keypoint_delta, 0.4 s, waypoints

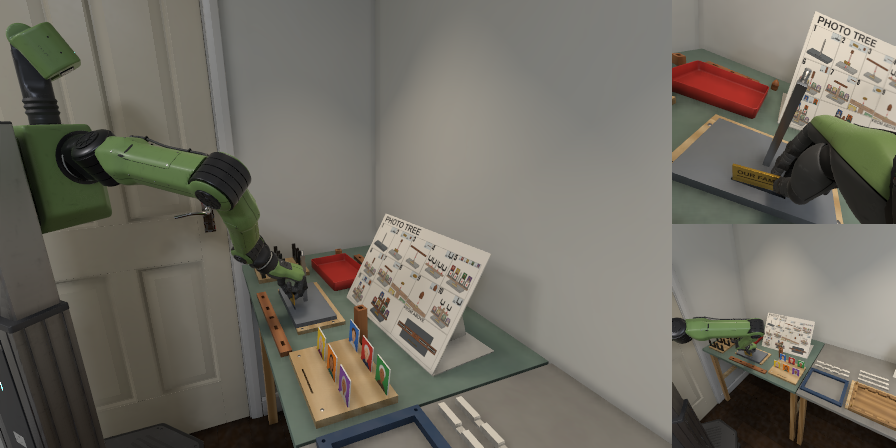R -145 491 966, -1 97 24, 97 -5 24, 0, tips 15 40 124, 24 52 126, 6 54 125, -10 38 59. Base. Camera 558, -1 28 96, 100 3 0

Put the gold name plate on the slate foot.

R503509496497497507497497507t502515494i498492497m500494497r500500501 B500500500
